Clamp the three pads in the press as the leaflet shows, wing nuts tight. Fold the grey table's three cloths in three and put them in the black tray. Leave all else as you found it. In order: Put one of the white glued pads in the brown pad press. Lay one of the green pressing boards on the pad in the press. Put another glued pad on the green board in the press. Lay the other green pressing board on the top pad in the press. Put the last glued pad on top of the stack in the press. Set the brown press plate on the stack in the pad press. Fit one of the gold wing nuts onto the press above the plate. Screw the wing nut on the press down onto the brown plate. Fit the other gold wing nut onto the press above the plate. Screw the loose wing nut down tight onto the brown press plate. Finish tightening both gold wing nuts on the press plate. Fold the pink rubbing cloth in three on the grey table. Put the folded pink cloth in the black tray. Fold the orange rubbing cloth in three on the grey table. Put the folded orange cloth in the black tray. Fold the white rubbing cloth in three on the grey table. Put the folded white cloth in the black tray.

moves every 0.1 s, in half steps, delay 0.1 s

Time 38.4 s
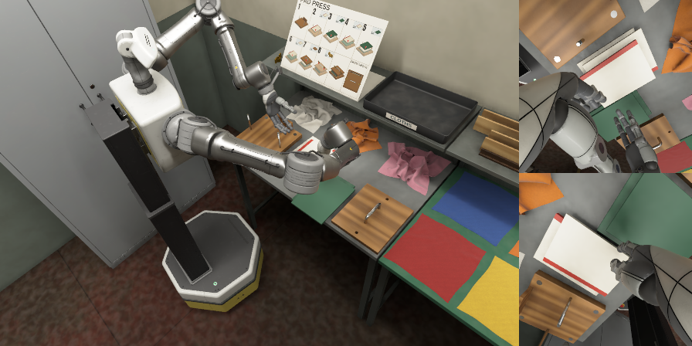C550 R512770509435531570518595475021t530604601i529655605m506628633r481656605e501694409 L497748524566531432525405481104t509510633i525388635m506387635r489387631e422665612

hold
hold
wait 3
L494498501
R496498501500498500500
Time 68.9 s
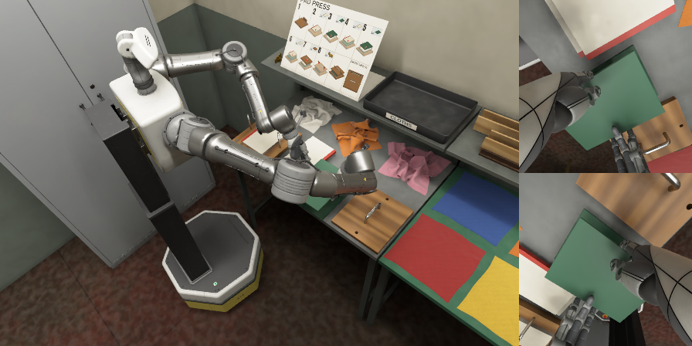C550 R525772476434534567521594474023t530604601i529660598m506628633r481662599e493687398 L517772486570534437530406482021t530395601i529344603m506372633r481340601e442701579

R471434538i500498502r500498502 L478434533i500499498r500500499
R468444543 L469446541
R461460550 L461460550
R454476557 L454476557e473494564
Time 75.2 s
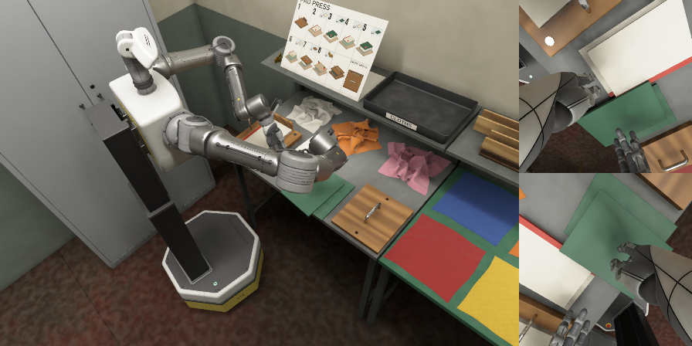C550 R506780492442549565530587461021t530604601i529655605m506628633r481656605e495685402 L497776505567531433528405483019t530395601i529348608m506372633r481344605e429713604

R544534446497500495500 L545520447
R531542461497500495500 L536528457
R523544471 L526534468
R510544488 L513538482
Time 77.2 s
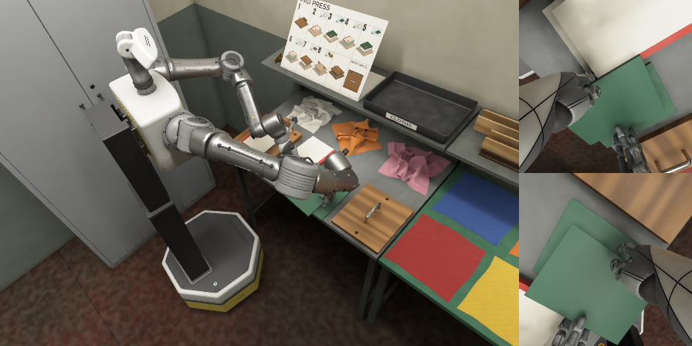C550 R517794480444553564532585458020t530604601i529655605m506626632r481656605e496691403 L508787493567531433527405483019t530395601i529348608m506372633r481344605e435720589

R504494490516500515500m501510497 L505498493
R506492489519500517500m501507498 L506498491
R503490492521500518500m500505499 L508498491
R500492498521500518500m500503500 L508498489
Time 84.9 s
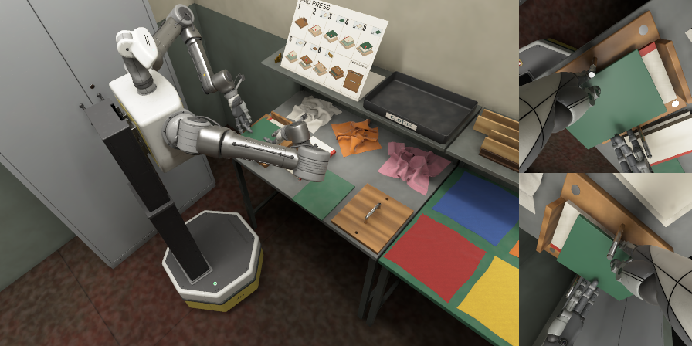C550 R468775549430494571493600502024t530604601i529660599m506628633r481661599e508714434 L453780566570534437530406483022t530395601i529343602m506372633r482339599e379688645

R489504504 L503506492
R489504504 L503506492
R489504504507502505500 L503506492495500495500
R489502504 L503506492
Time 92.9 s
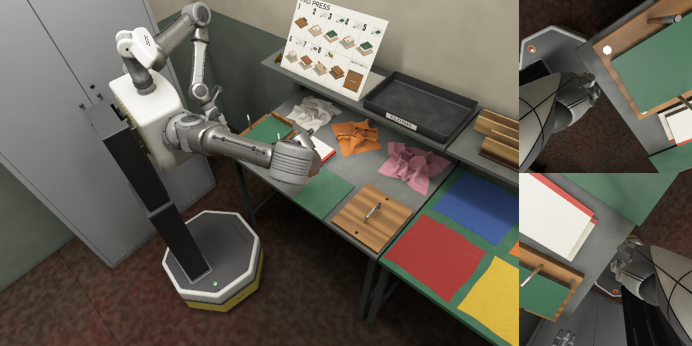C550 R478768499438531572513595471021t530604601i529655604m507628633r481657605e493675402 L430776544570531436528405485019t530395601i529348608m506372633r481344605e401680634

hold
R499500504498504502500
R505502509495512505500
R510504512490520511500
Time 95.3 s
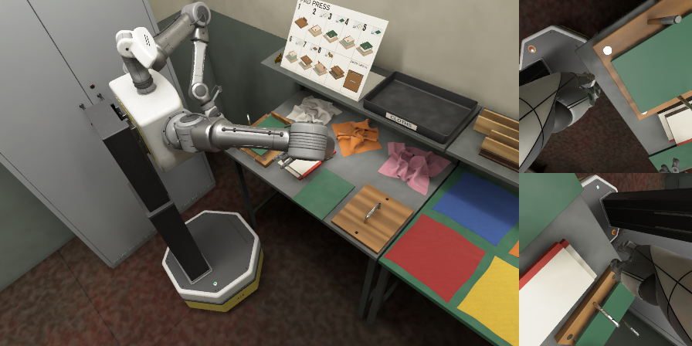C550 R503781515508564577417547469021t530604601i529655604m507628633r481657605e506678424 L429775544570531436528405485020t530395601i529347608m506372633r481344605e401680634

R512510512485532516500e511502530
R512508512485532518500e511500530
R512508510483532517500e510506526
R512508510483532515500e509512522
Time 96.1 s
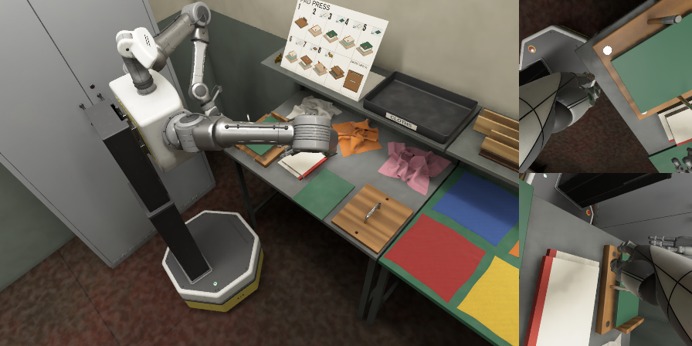C550 R509786519520583552402521504021t530604601i529655604m507628633r481657605e509679433 L429775544570531436528405485020t530395601i529347608m506372633r481344605e401680634

R508506512485532516500e508512526
R508506512485532516500e507514519
R509508510483532517500
R508506512483532517500
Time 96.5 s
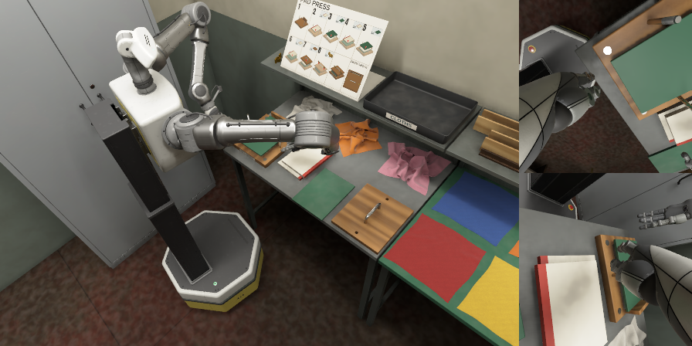C550 R511788520520591537404511525021t530604601i529655604m507628633r481657605e511681437 L429775544570531436528405485020t530395601i529347608m506372633r481344605e401680634

R508504512485532516500
R506504511485532516500e505510519
R506504511485532516500e505514519
R504506511483532515500e506508527
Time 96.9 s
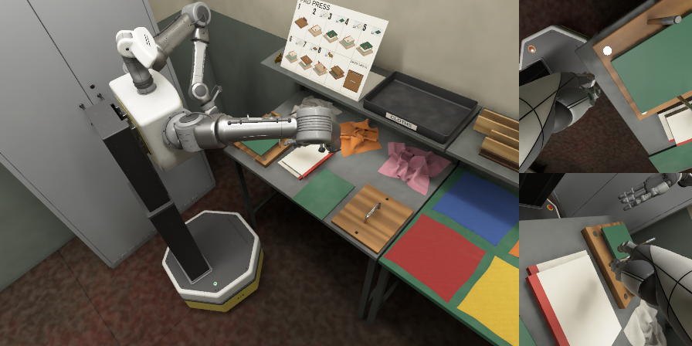C550 R513790522516596524410504544021t530604601i529655604m507628633r481657605e511681441 L429776544570531436528405485020t530395601i529347608m506372633r481344605e401680634

R506504513483532515500e506508527
R506502513485530516500e505512521
R504502511487528514500e505516521
R503502509488524512500
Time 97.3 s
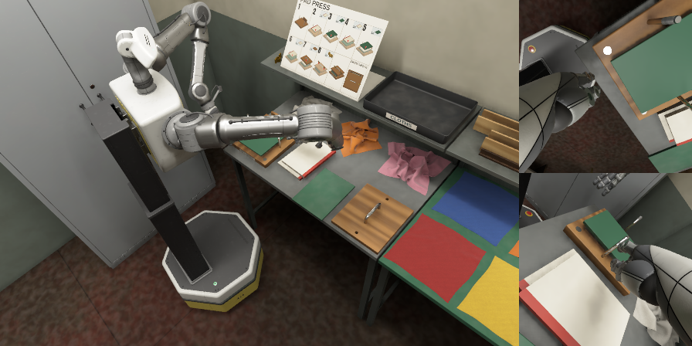C550 R514791524507599508423500564021t530604601i529655604m507628633r481657605e512683446 L429775544570531436528405485020t530395601i529347607m506372633r481344605e401680634

R503502509490522511500
R501502508492518509500
R501500506493516507500
R501500504495510505500e502508512
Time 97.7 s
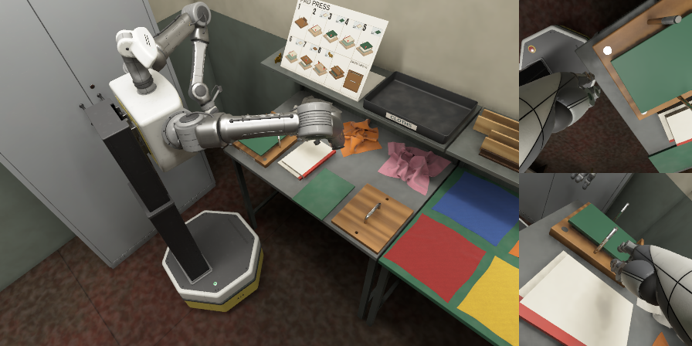C550 R515792526501600501433500574021t530604601i529655604m507628633r481657605e513683449 L429775544570531436528405485020t530395601i529347607m506372633r481344605e401680634

R500498502498504502500
hold
hold
hold
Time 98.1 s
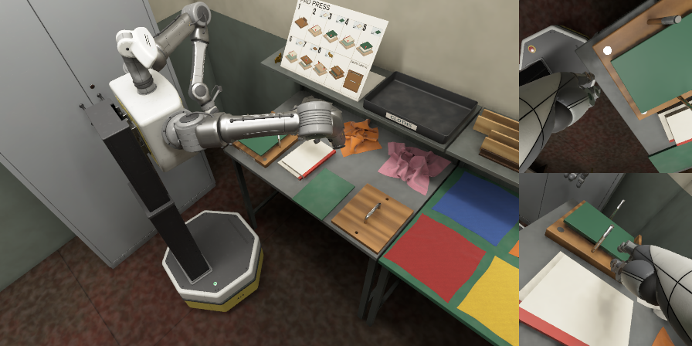C550 R515792526500600500434500575021t530604601i529655604m507628633r481657605e513684449 L429775544570531436528405485020t530395601i529347607m506372633r481344605e401680634

hold
hold
R498498500
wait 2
Rt499497504i500500501
Rt493471524i499497503m500503497r500499501
Rt485428535i498492505m500506492r502496502
Rt480389521i497491505m500512484r505495501
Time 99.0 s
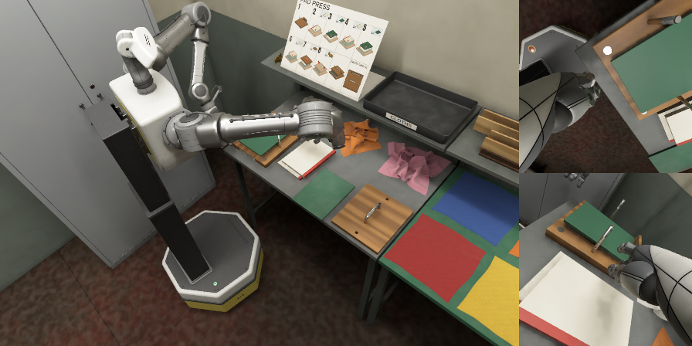C550 R515792526500600500434500575049t524576625i528651608m507631630r482655607e513684449 L429775544570531436528405485020t530395601i529347607m506372633r481344605e401680634

Rt483390494m500512483r507489503
Ri498495502m500509488r505495499
Rt496465483m500504494
Rt498485490r501497499
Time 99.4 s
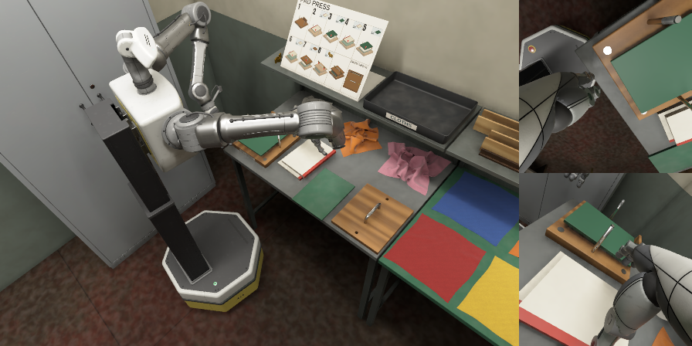C550 R515792526500600500434500575104t506468620i525643612m507643613r488647607e513684449 L429775544570531436528405485020t530395601i529347607m506372633r481344605e401680634

hold
Rr500497501
R496502501t500499500i500497503m500497503r500497504
R493514505
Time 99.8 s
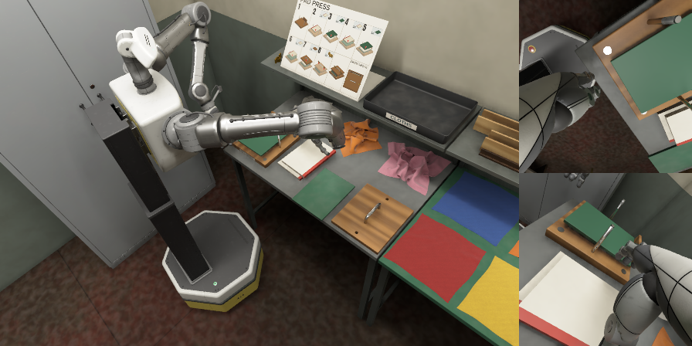C550 R515792526500600500434500575104t506461615i525641612m507642613r489643609e513684449 L429775544570531436528405485020t530395601i529346607m506372633r481344605e401680634

R488526508t500501500
R486534512
R486536514
R484540513
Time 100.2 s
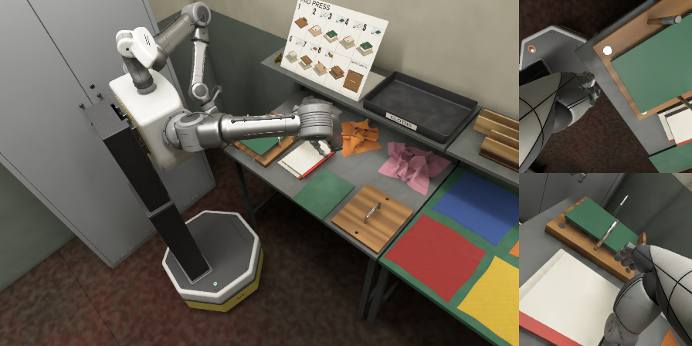C550 R513798528500600500434500575104t506462616i525639615m507640615r489641612e513687451 L429775544570531436528405485020t530395601i529346607m506372633r481344605e401680634

R486542512
R488540508t500499499
R493536505
R496532501
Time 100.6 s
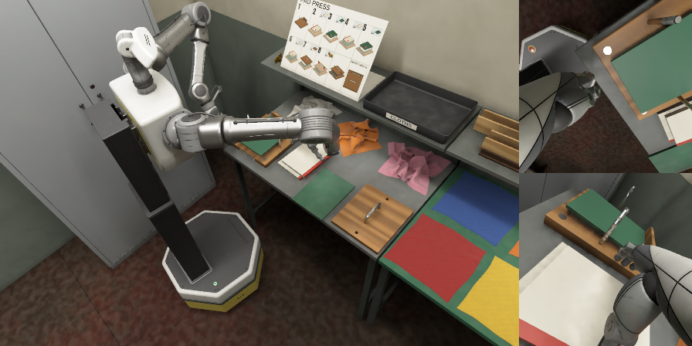C550 R511808530500600500434500575104t506463616i525639615m507640615r489641612e514696455 L429775544570531436528405485020t530395601i529346607m506372633r481344605e401680634

R496526499
R498522500
R498516500
hold
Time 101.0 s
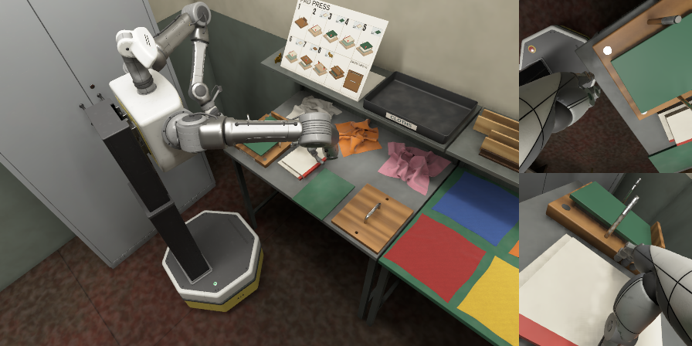C550 R511813530500600500434500575104t506463616i525639615m507640615r489641612e513701456 L429775544570531436528405485020t530395601i529346607m506372633r481344605e401680634

hold
hold
Rt500502501i500499501m500498501r500497502
Rt501506504i500496504m500495505r500494505
Rt500507508i500493507m500492508r500491508
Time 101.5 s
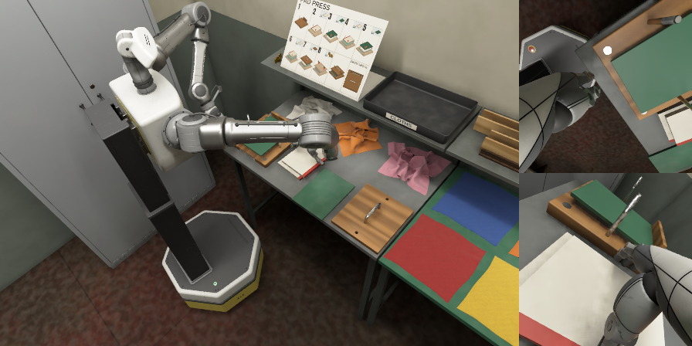C550 R511813530500600500434500575104t506465617i525638616m507638617r489638614e513701456 L429775544570531436528405485020t530395601i529346606m506372633r481344605e401680634

Rt500506507i500490509m500490509r500490509
Rt500499499i500489509m500489509r500489509
Rt500497495i500491507m500494504r500497502
Rt500507504i500499499m500500498r500497501
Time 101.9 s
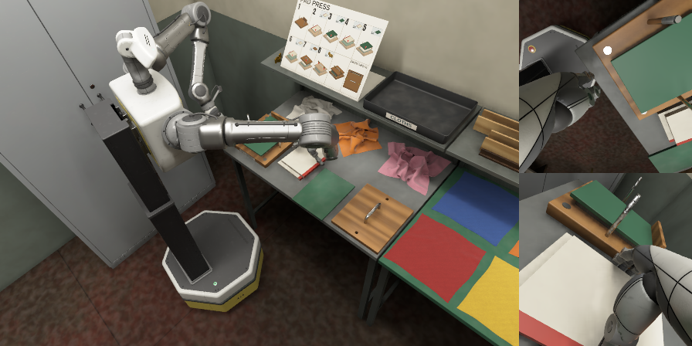C550 R511813530500600500434500575104t506464618i525628626m506628627r489627623e513701456 L429775544570531436528405485020t530395601i529346606m506372633r481344605e401680634

Rt500513509i500499499m500500498r500497501
Rt500510507r500498501
Rt499507505i500497501m500499500
Rt499506504r500497501
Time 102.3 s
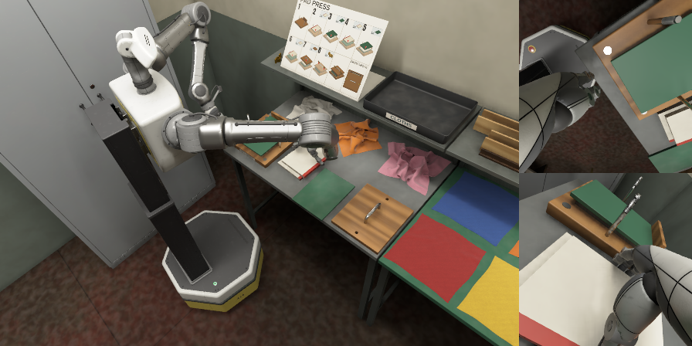C550 R511813530501600500434501575104t506467622i525629624m506629624r489628622e513700456 L429775544570531436528405485020t530395601i529346606m506372633r481344605e401680634

Rt499505503i500496501
Rt499505502i500496502
Rt499505502i500494503
Rt498504502i500492504m500497501
R494502501502502502500t498504501i500490504m500495501r500494502
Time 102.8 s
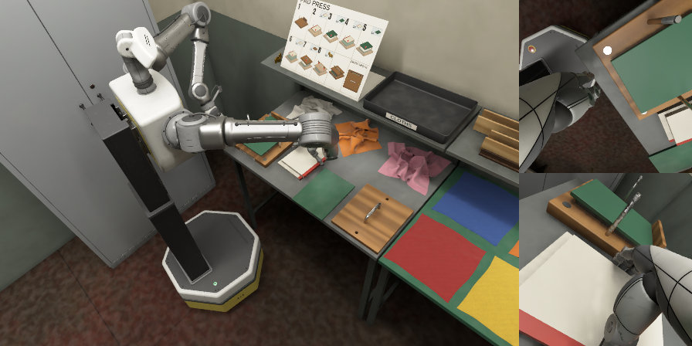C550 R511813530501600499435501576104t507471624i525631622m506631623r489631621e513700456 L429775544570531436528405485020t530395601i529346606m506372633r481344605e401680634

R494502497502508502500t498505502i500489505m500495502
R495502493502516502500t497506503m500495502
R495502491502524502500t497505502
R494502487502530502500t498506502
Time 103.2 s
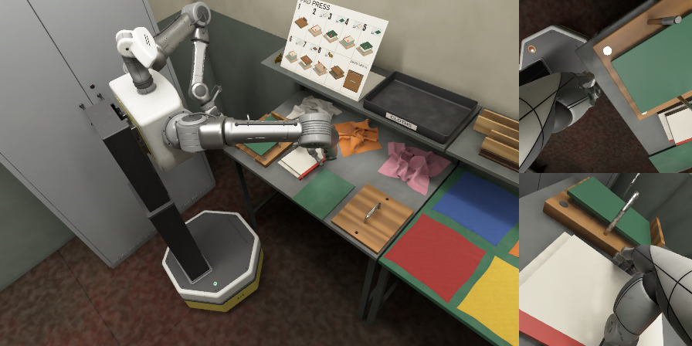C550 R511813530501600499438501579104t506470624i525630623m507630624r489630621e513700455 L429775544570531436528405485020t530395601i529346606m506372633r481344605e401680634

R494502485502534500500t498507503i499491504
R495502483502536500500t498506503
R493502479502538500500t498505502i499491504
R494502475502538500500t498506502i499489504
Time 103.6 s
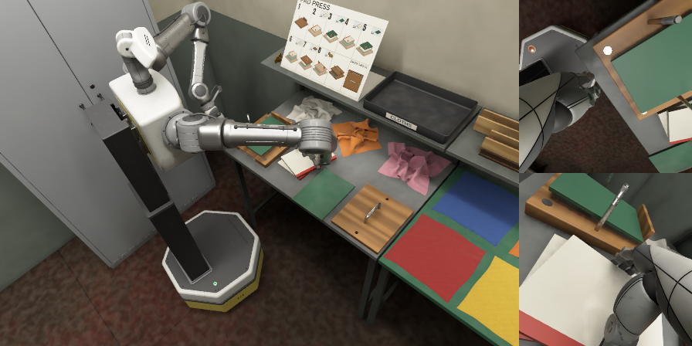C550 R510813527501600499460501592104t506470624i525630623m507630624r489630621e513700445 L429775544570531436528405485020t530395601i529346606m506372633r481344605e401680634

R494502477502538500500t498506503i499490504
R493502479502538500500t498505502
R493502481502538500500t498505502
R495502483502538500500t498506502
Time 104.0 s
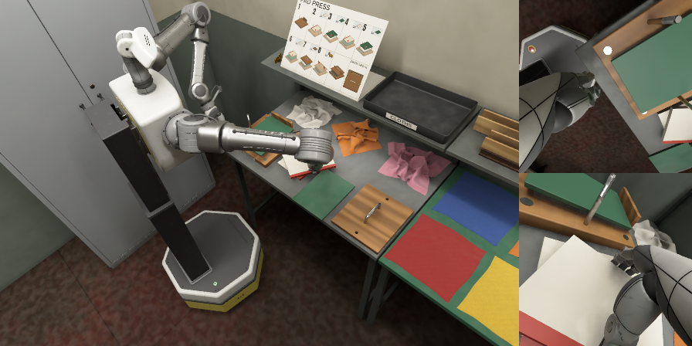C550 R510813523500600499485501599104t506470624i525630623m507630624r489630621e511702436 L429775544570531436528405485020t530395601i529346606m506372633r481344605e401680634

R496502489502536500500t498506502r500494503
R497502491502536500500t498505502i499491504
R496502497504536501500t497505502
R496502499504538499500t497505502r500492503
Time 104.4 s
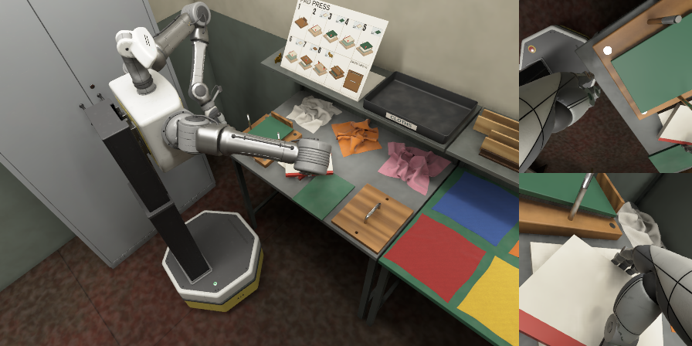C550 R510813521500600499510501599104t507471624i525631623m507631624r489631621e508706429 L429775544570531436528405485020t530395601i529346606m506372633r481344605e401680634

R496502501502538498500t497505502i500489504r500492503
R496502501502538498500t497506502i500490504
R495502503502536500500t497506503
R498500502502536498500t497506503m500496501r500494503e494528499
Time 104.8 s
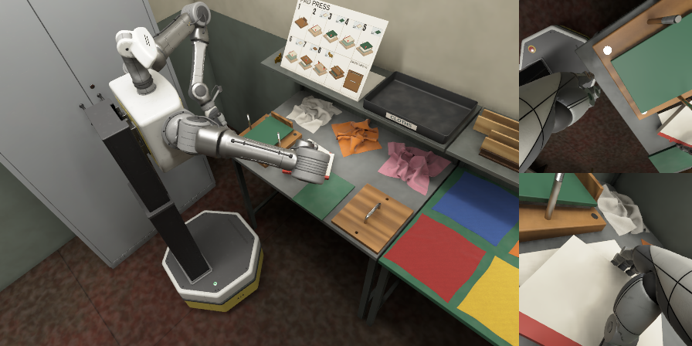C550 R510813521500600499536501593104t506470624i525629623m507630624r489629621e507711427 L429775544570531436528405485020t530395601i529346606m506372633r481344605e401680634

R498502502502538498500t497506503
R500502502502538498500t498507503
R498502502502536498500t498507503r499494503
R498502502502536498500t498507503
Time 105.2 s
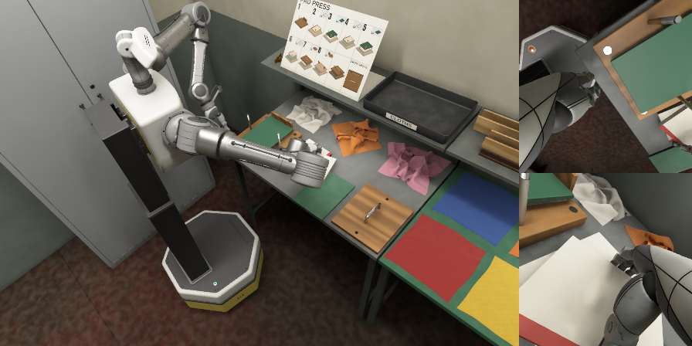C550 R510813521499600499558501581104t506469623i525628624m507629624r489628622e506715427 L429775544570531436528405485020t530395601i529346606m506372633r481344605e401680634

R498502502502538498500t498507503r500493503e498526514
R500502502502538498500t498506502i499491504
R500502502500538498500t498506502
R498502502500538498500t498506502
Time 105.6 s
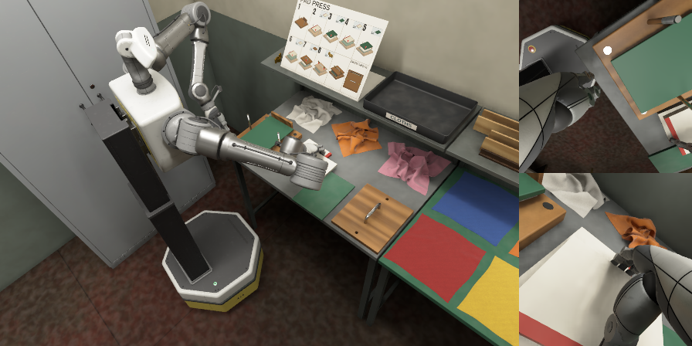C550 R511813522499600499577501564104t506471624i525630623m507630624r489630622e506719430 L429775544570531436528405485020t530395601i529346606m506372633r481344605e401680634

R498502502503536496500t497505502i499491504
R498502500503536496500t497505502m500494502
R500502500500538498500t497505502i499490504e500526526
R500502502500538498500t497506502i499490504
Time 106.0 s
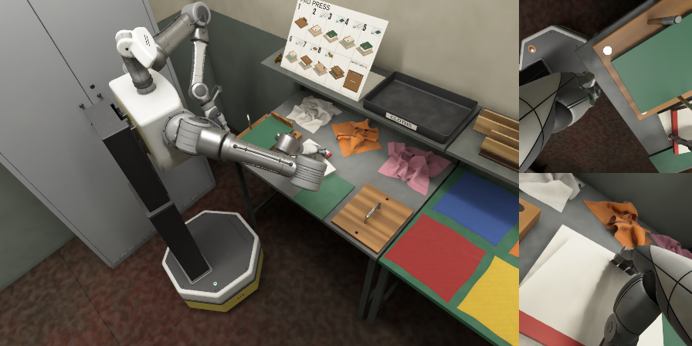C550 R511813522499600500590501543104t506470624i525630623m507630624r489630622e506724433 L429775544570531436528405485020t530395601i529346606m506372633r481344605e401680634

R500502502501538496500t498506502
R500502500501538496500t498506503
R500502498500538498500t497505502i499492504e497524530
R500502500500538498500t497506502i499490504
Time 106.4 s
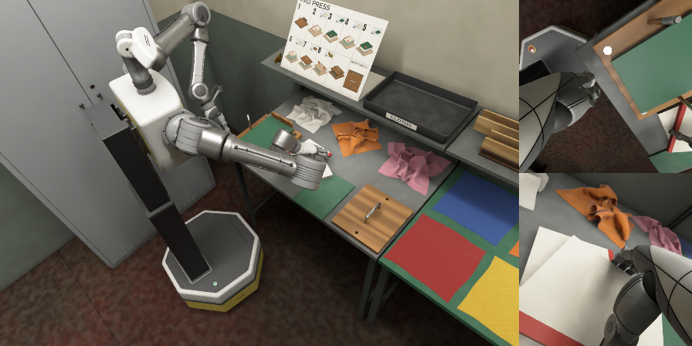C550 R512813522499600500598501518104t506470624i525630623m507630624r489630622e505728438 L429775544570531436528405485020t530395601i529346606m506372633r481344605e401680634

R500502500499536496500t498507503i499491504
R500502500499536496500t498506503
R500502498498538498500t497506503
R500502498500538498500t498506503e495524532
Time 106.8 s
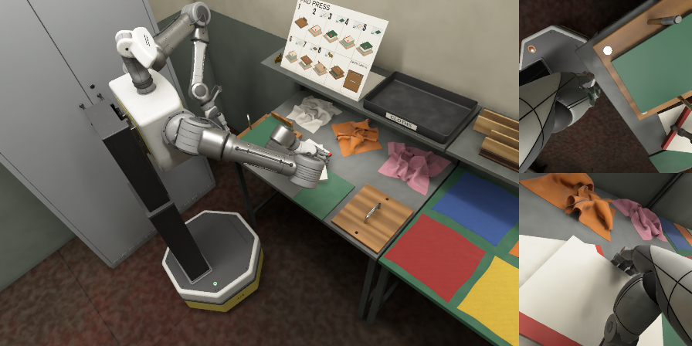C550 R512813522499600500600501493104t506469623i525629624m507629624r489629622e504733442 L429775544570531436528405485020t530395601i529346606m506372633r481344605e401680634

R498504498500538498500t498507503i499492503
R500504498498538498500t498507503i499493503
R500502498498538498500t498507503
R500502498498538498500t498506503r499493503
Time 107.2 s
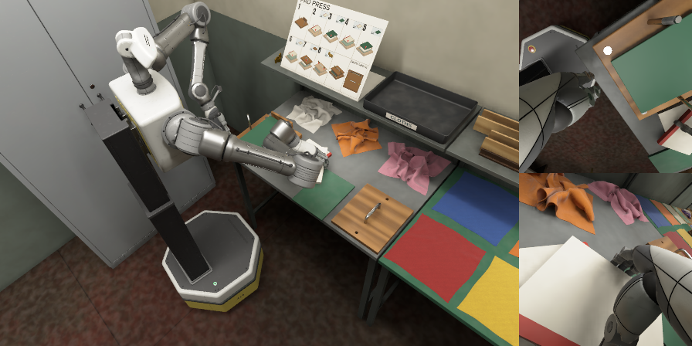C550 R512813522499600501596501470104t506470624i525629624m507629624r490629622e503736446 L429775544570531436528405485020t530395601i529346606m506372633r481344605e401680634

R500504498498538498500t498506503i499491504
R500502498498536498500t498506503e493520529
R498502498498534498500t498507503i499492503
R500504498498532498500t498507503
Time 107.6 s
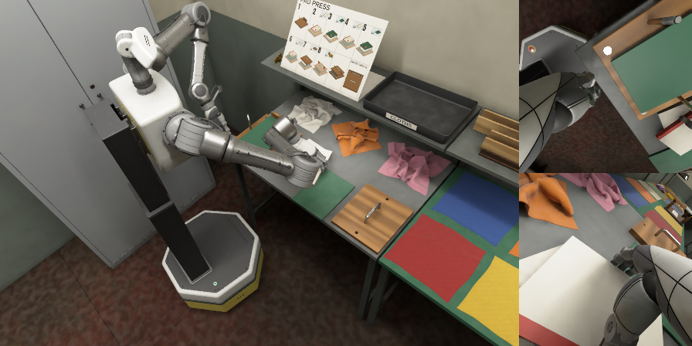C550 R513813521499600501584501445104t506469623i525628624m507629625r489628622e502741451 L429775544570531436528405485020t530395601i529346606m506372633r481344605e401680634

R498502498498528498500t498507503
R498502498498526498500t498506503
R500504498498522498500t498506503
R500502498498518498500t498506503
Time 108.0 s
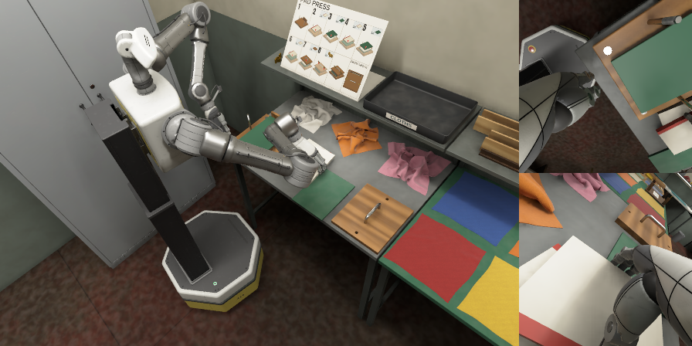C550 R513813521499600501572501431104t506469624i525629623m507629624r489629622e500744453 L429775544570531436528405485020t530395601i529346606m506372633r481344605e401680634

Rt498507503r500493503
R498502498498506498500t498507503
Rt498507503
Rt498507503
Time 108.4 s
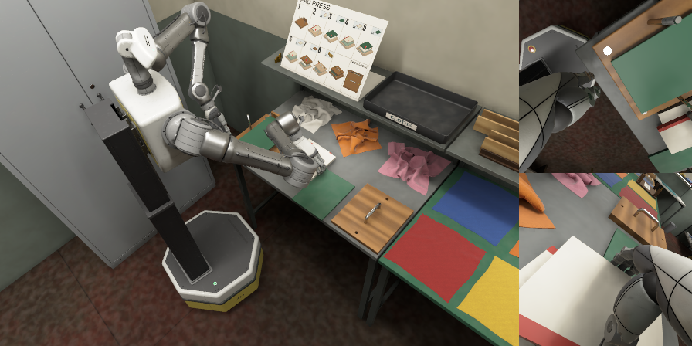C550 R513813521499600501568501427104t506470624i525629623m507629624r489629622e500744454 L429775544570531436528405485020t530395601i529346606m506372633r481344605e401680634

Rt498505502i499494503m500496501r500494503
Rt499502501i500498501m500499500r500498501
Rt500499500i500500499m500500499r500500499
Rt500499499i500500499m500500499r500500499
Ri500500499m500501499r500500499
Rt500500498i500501499r500501499
Rt500501498i500503498m500503498r500503498
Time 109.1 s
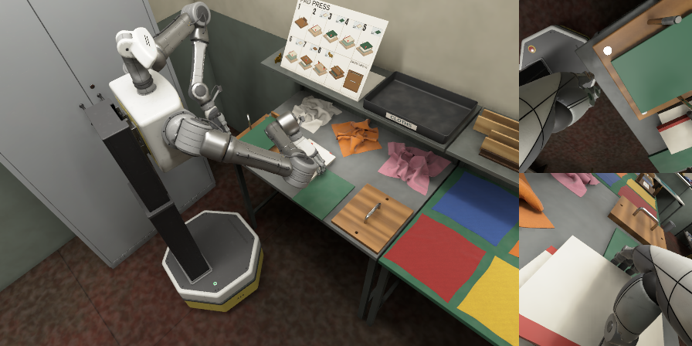C550 R513813521499600501568501426104t506467621i525630622m507631623r489631620e499745454 L429775544570531436528405485020t530395601i529346606m506372633r481344605e401680634

Rt500497496i500507495m500507494r500507494
Rt500495493i500507494m500508493r500507493
Rt500494494r499507493
Rt500496497i500503498
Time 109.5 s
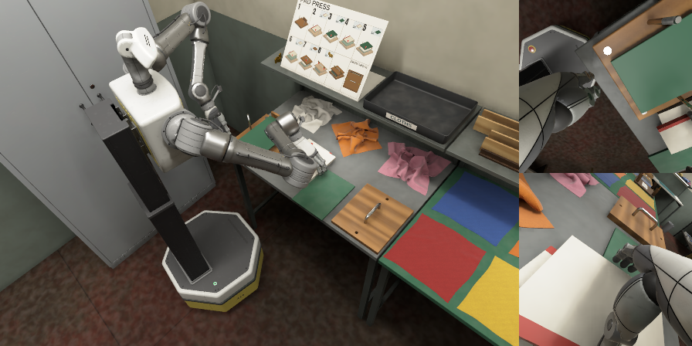C550 R513813521500600500568500426104t506464617i525637616m507638617r489637614e499745454 L429775544570531436528405485020t530395601i529346606m506372633r481344605e401680634

Rt500497498
hold
hold
R498474500502500502500e508484499
R498450500505500505500e514472490
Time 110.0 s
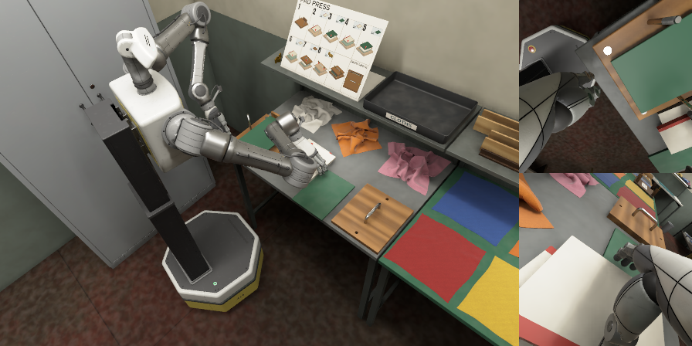C550 R513813521500600500568500426104t506461615i525639615m507640615r488641611e500744454 L429775544570531436528405485020t530395601i529346606m506372633r481344605e401680634

R500442498512500512500
R498448498519500519500
R500454498526500525500
R500460498528500527500
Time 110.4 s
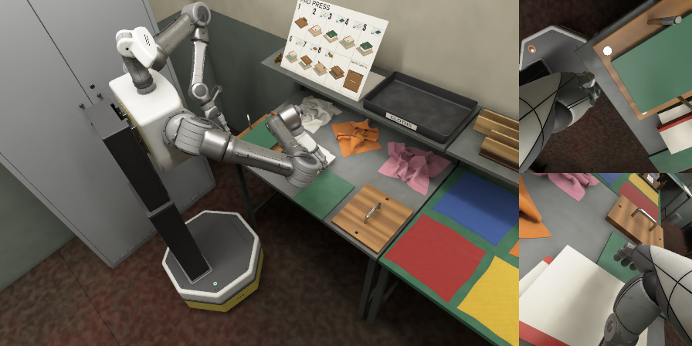C550 R513803521492599508567511427104t506461615i525639615m507640615r488641611e502739449 L429775544570531436528405485020t530395601i529346606m506372633r481344605e401680634

R503464494528500529500
R503464492528500529500
R505464493530500527500
R506464491530500527500e497474445
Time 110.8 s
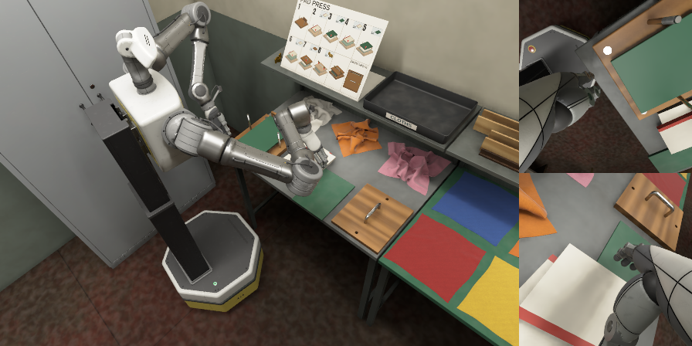C550 R513794521471591530561542433104t506461615i525639615m507640615r488641611e502734434 L429775544570531436528405485020t530395601i529346606m506372633r481344605e401680634

R508466489528500527500
R510466488528500527500
R511470486530500529500
R511472486530498529500
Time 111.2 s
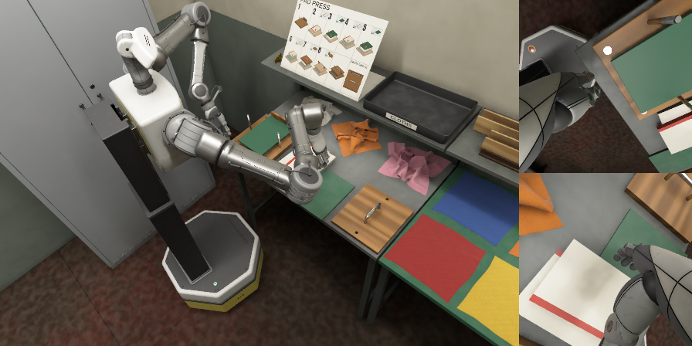C550 R514787520454575547550566444104t506461615i525639615m507640615r488641611e500729423 L429775544570531436528405485020t530395601i529346606m506372633r481344605e401680634

R511474484528498527500
R513474484526500527500
R513478484524500524500
R513482484525500522500
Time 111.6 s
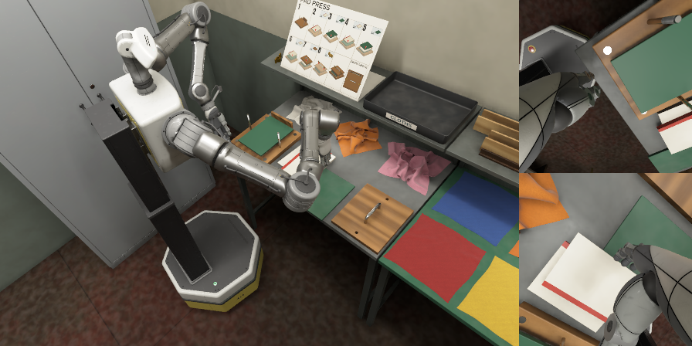C550 R516781517441554560535584459104t506461615i525639615m507640615r488641611e498728416 L429775544570531436528405485020t530395601i529346606m506372633r481344605e401680634

R511484486521500520500
R508486487517500517500
R508488491514500514500
R505492493512500512500
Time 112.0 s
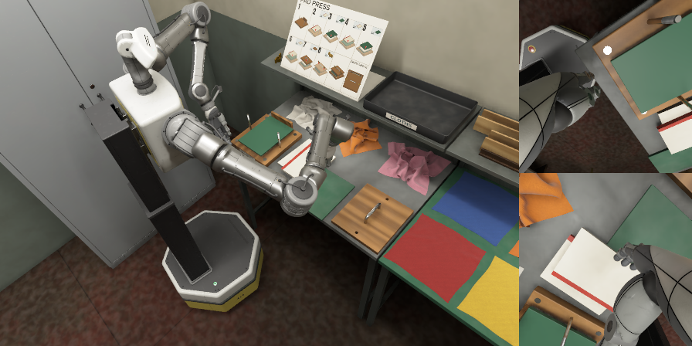C550 R519778515435537566523593472104t506461615i525639615m507640615r488641611e496728413 L429775544570531436528405485020t530395601i529346606m506372633r481344605e401680634

R501494496
hold
hold
hold
